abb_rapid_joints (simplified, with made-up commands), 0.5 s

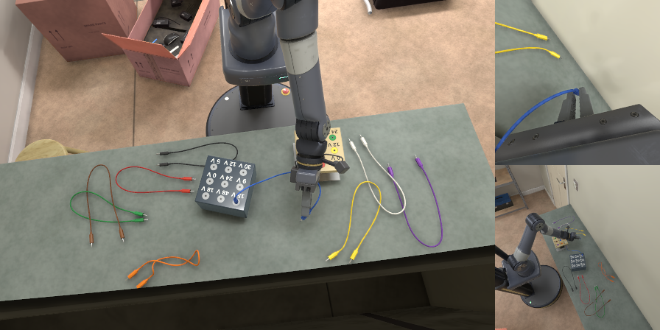R joints -16 49 99 52 -26 -110, 627 86 122, 78 -14 -62, 55 -32 77, 10. Torso joints 545. Base. Camera 811 -22 968, -36 -4 -93, 9 99 -8
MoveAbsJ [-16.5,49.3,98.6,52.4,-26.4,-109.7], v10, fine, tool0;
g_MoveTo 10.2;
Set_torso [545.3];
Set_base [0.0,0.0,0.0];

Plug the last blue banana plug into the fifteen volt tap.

MoveAbsJ [-18.6,46.4,98.8,70.1,-25.0,-106.5], v150, fine, tool0;
g_MoveTo 0.3;
Set_base [0.0,0.1,0.0];
